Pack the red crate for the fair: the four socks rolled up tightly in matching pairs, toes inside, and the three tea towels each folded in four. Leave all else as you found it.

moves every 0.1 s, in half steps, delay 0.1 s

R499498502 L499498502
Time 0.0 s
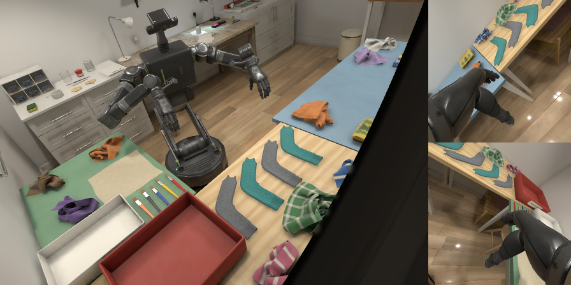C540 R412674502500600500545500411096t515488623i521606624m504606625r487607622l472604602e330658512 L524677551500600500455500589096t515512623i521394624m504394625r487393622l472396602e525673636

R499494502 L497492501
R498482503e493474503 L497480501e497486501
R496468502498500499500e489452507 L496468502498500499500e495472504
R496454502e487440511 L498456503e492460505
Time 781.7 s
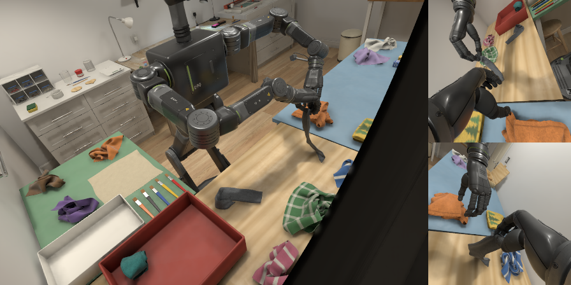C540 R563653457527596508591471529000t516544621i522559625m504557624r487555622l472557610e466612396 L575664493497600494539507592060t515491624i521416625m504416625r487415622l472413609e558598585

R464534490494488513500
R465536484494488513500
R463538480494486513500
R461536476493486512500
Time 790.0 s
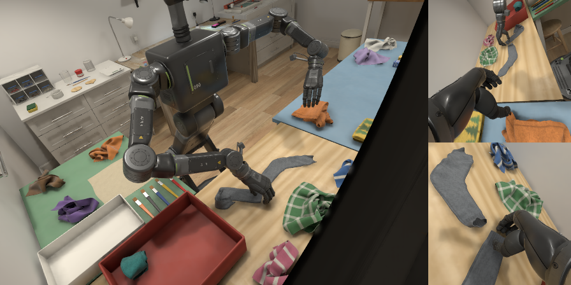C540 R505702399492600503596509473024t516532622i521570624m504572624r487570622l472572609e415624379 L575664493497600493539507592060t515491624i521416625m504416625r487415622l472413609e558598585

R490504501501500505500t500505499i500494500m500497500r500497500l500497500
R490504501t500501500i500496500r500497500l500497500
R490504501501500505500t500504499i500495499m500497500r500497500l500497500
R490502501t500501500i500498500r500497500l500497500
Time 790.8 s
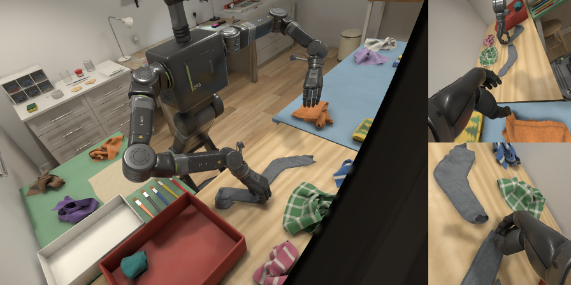C540 R502703399487599504595514473010t516539621i521562624m504565624r487563622l472565609e415623379 L575664493497600493539507592060t515491624i521416625m504416625r487415622l472413609e558598585

R493496500503500511500t500503500m500498500r500498500l500498500
Ri500497500m500497500r500498500l500498500
Rt500503500r500498500l501498500
Ri500497500m500497500r500497500l501497500
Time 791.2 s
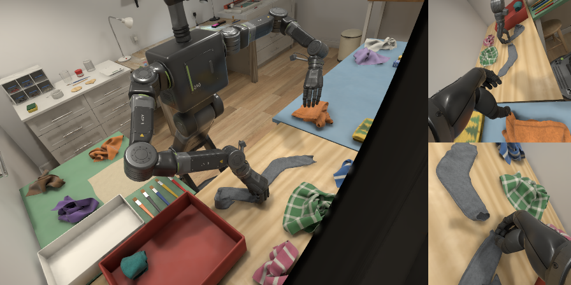C540 R501702400480598506594521473003t516543621i521559624m504563624r487561622l472563609e417621378 L575664493497600493539507592060t515491624i521416625m504416625r487415622l472413609e558598585

Rt500503499i500497499m500497500r500497500l500497500
Rt500503499i500497499r500497500l500497500
Ri500497499m500498500
hold
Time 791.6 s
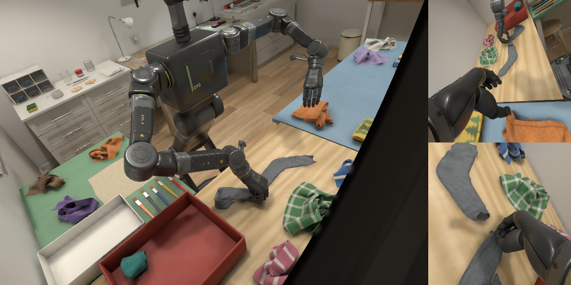C540 R501702399479598506594521473000t516545620i521556624m504559624r487557622l472559609e418621378 L575664493497600493539507592060t515491624i521416625m504416625r487415622l472413609e558598585

Rt500502500m500499500r500499500l500499500
Ri500498500m500499500r500499500l500499500
R497498501t500503500
R493488500500500496500t501503499i500497499m500498500r500498500l500499500
R490476501498500492500t501504499i500496499l500498500
R485462502496500488500i500495499m500498500r500498500
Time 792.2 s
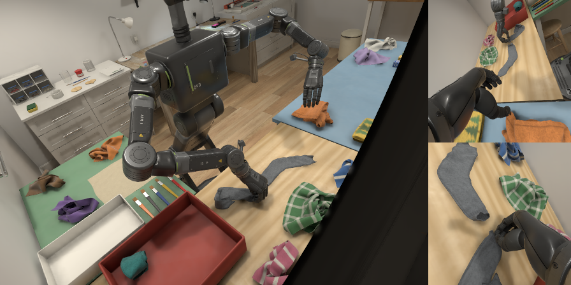C540 R500700400481598505594519473000t516546621i521556624m504557624r487555622l472558609e417621378 L575664493497600493539507592060t515491624i521416625m504416625r487415622l472413609e558598585

R479452504496500484500
R475446503496498484500t501505498m500498499r500498500l500499500e446478496
R473446507496496484500t499496503i500498501m500497501r500495500l500495500e445476498
R474448508496496484500i500497501r500494500e448480501
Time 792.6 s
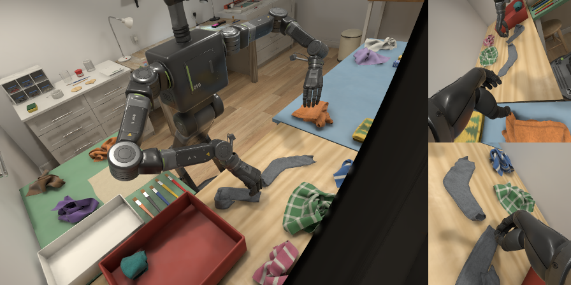C540 R496690400492600502596508473000t516546621i521556625m504555624r487553622l472556609e407618377 L575664493497600493539507592060t515491624i521416625m504416625r487415622l472413609e558598585

R475452506497496486500i500496500r500496500e451482503
R481464505497498489500t500499500i499498499m500501500r500501500l501500500e463486503
R487476502500498493500t501506498i499495498m500498499l500501500
R493490500t502512496i499493498m500497499
